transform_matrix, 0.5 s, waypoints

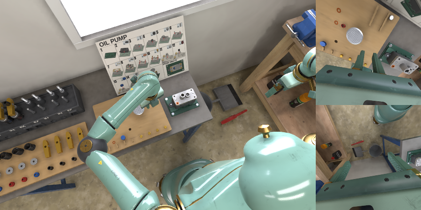R 310 -381 235, 0 0 -100, 0 100 0, 110. L 493 125 125, 0 0 -100, 21 -98 0, 23. Base. Camera 189 211 953, 33 -13 -94, -38 -93 0
right matrix: -1.000 0.000 -0.001 0.310 0.000 1.000 0.002 -0.381 0.001 0.002 -1.000 0.235; gripper: 0.110
left matrix: 0.979 0.206 0.003 0.493 0.206 -0.979 -0.002 0.125 0.002 0.002 -1.000 0.125; gripper: 0.023
base: 0.000 0.000 0.000

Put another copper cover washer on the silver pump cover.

right matrix: -1.000 0.000 0.000 0.310 0.000 1.000 0.000 -0.381 0.000 0.000 -1.000 0.236
left matrix: 0.654 0.756 0.000 0.516 0.756 -0.654 0.004 0.239 0.003 -0.003 -1.000 0.087; gripper: 0.026
